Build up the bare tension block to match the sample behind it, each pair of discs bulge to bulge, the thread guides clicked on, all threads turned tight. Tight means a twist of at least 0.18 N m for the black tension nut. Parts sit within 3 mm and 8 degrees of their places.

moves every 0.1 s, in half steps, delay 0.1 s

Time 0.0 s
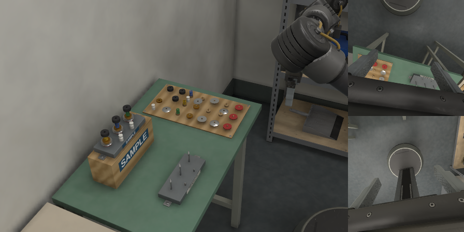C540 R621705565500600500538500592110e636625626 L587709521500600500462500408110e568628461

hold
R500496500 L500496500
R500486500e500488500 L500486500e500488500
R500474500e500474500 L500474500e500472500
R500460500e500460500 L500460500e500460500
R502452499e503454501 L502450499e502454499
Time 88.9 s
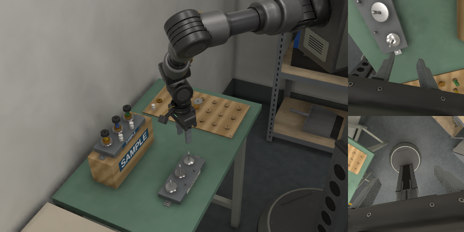C540 R642665627500600500593500537110e696585660 L499757526504600502449500586046e504636493

L523498619504498494500
L522500617
L522500617503498497500
L522500617502498495500
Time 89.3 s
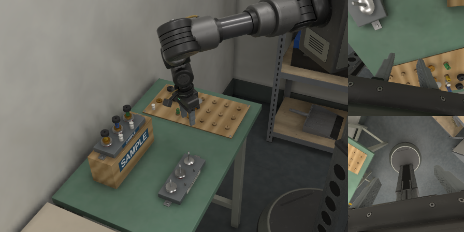C540 R643665627500600500593500537110e696585660 L504757552507600504448500586046e498646504

L521500618504498494500
L522502615504498494500
L522504615504498494500
L523510615504498494500e490542599
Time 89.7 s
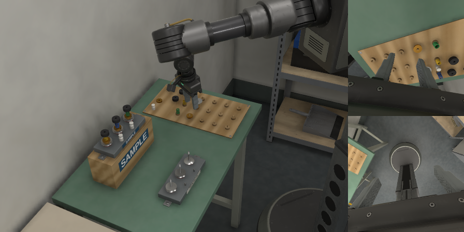C540 R642665627500600500593500537110e696585660 L508757576511599507447500585046e493657519

L522520615504498494500
L519536605
L518552588
L510556557
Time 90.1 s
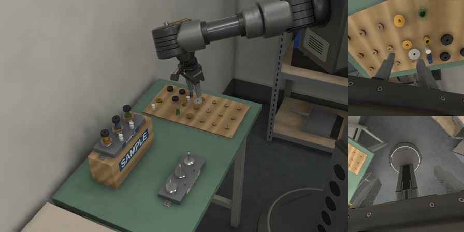C540 R643665627500600500593500537110e696585660 L511760596515599509446501584046e492666539

L504550529
L501530506
hold
hold
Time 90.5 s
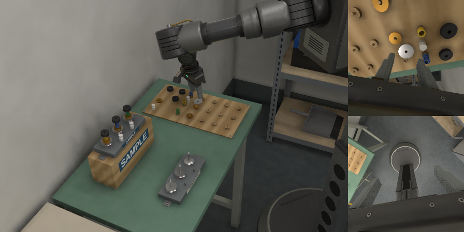C540 R642665628500600500593500537110e696585660 L513770607515599508446501584046e494673548

hold
hold
L503512501
L503526503498500501500
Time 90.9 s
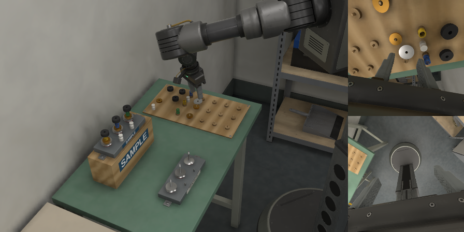C540 R643665627500600500593500537110e696585660 L513771606515599509446501584046e494673548

L505538502
L506542504
L505536502
L503524503500500500500
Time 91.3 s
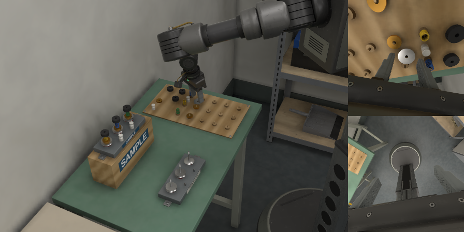C540 R642665627500600500593500537110e696585660 L514778607514599508446501584046e495677550

hold
L503502501
hold
L500500500500500500486
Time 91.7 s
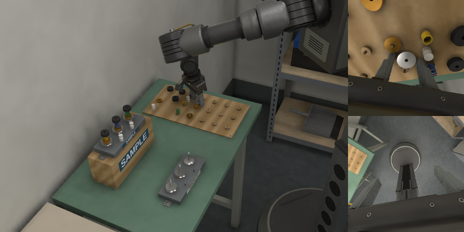C540 R642665627500600500593500537110e696585660 L515781607514599508446501584046e496679551

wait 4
L502500499500500500494
hold
hold
L497478499
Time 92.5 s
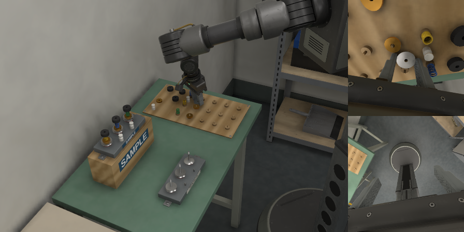C540 R642665627500600500593500537110e696585660 L515781607514599508446501584037e496679551

L494454496
L488422488
L485408472
L483412442498500501500
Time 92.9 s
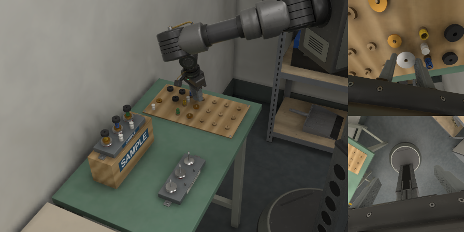C540 R642665627500600500593500537110e696585660 L513773606514599508446501584037e494674548

L482434412
L483462389497500503500
L483480380496500506500
L486492377494500507500
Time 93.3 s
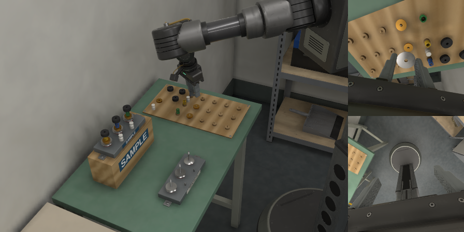C540 R643665627500600500593500537110e696585660 L510759591513599507446501584037e492663532

L489496378496500506500
L489500378496500506500
L488500376498500505500
L487500379498500505500
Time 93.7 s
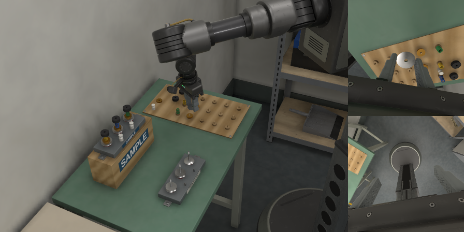C540 R642665627500600500593500537110e696585660 L507758566508600504446501584037e494654513

L488500376496500506500e529444428
L489502378496500506500e531446433
L488502380496500506500e533450441
L488506380496500506500e531452451
